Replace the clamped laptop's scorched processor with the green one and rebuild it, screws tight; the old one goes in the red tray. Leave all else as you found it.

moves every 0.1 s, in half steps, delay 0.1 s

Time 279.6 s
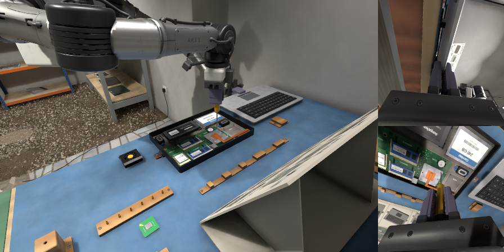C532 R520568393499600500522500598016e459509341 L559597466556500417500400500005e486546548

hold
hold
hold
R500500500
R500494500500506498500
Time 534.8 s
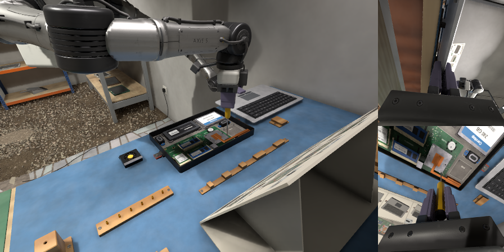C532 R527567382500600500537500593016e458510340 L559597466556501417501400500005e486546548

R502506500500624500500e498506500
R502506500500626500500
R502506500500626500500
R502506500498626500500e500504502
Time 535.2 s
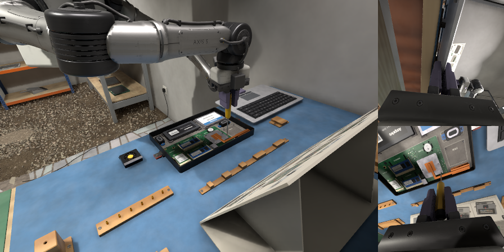C532 R528567382500600500596500529016e458511340 L559597466556501417501400500005e486546548

R502506500498624500500
R500506498498626500500
R500506498500626500500e500504500
R500506498500624500500
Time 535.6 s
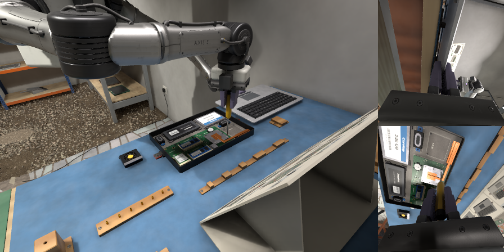C532 R528567382500600500582500443016e458512341 L559597466556501417501400500005e486546548

R500506498500624500500
R498506498498626500500
R498506498500626500500e498506498
R498506498500624500500
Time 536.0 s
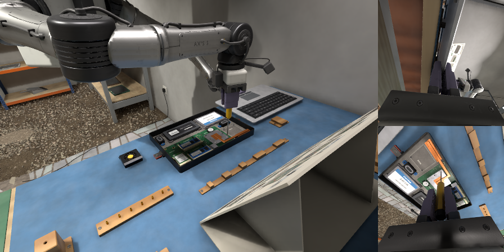C532 R528567382500600500508500400016e458513341 L559597466556501417501400500005e486546548

R498506498500624500500
R498506500500626500500e500504500
R498506500500626500500
R498506500500626500500
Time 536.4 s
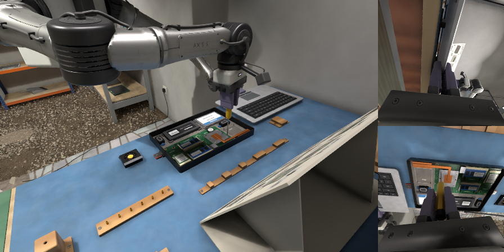C532 R528567382500600500420500440016e458514340 L559597466556501417501400500005e486547548

R498506500500626500500
R498506500500616500500e496508498
R498506500500574500500
R498506500500530498500
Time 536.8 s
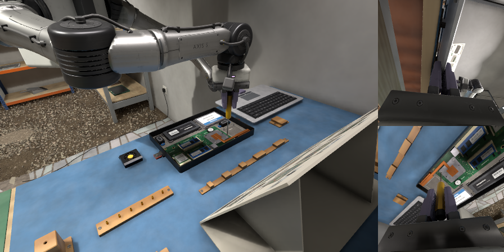C532 R528567381500600500401500512016e458515340 L559597466556501417501400500005e486546548

hold
hold
R500500500500502500500
R500494500500494500500
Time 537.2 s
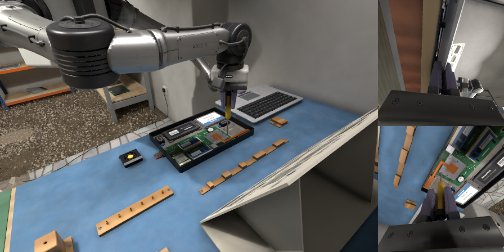C532 R528567381500600500403500525016e457515340 L559597466556501417501400500005e486547548

R500492498500452500500
R502494498500406500500
R504498500500382500500e500490500
R504500502500378500500
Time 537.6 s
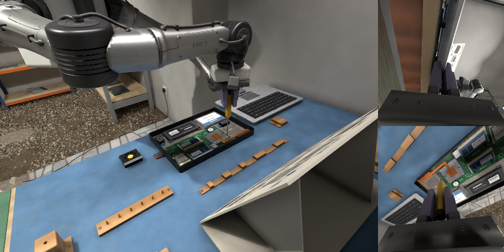C532 R528566381500600500405500469016e458514340 L559597466556501417501400500005e486546548

R502500502500376500500
R500502502500378500500e504492502
R500500504500378500500
R502498502498376500500
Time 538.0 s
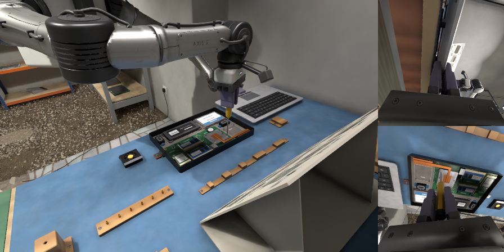C532 R528566382500600500464500407016e458513340 L559597466556501417501400500005e486546548

R502498502498376500500
R500500502500378500500e500492500
R500500502500378500500
R500500502500378500500
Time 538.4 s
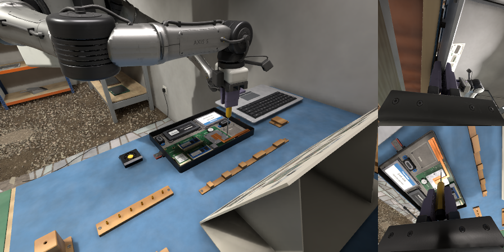C532 R528566382500600500540500409016e458512341 L559597466556501417501400500005e486546548

R498502502500376500500e502494500
R498500502500376500500
R498498500500378500500
R498500500500378500500
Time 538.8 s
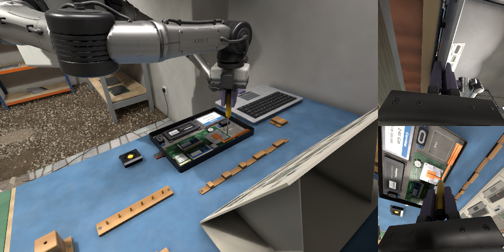C532 R528566382500600500599500485016e458511341 L559597466556501417501400500005e486546548

R498500500500376500500e502494500
R498500500500376500500
R498498498500378500500
R498500498500378500500e496496496
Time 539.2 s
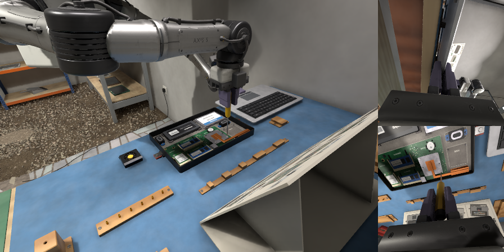C532 R528566383500600500580500560016e458510340 L559597466556501417501400500005e486547548

R498500498500376498500
R500500498500384498500
R500508498500426500500
R500512500500480500500e502500502
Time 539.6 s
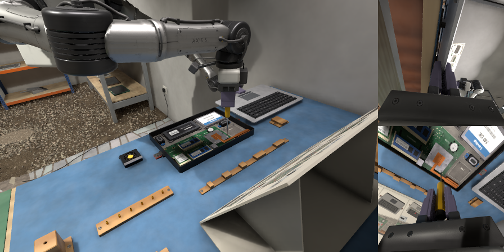C532 R527566382500600500510500600016e458510340 L559597466556501417501400500005e486546548

R500510502500546500500e502498502
R500506502500596500500e504502504
R500506502500620500500
R502506502500624500500
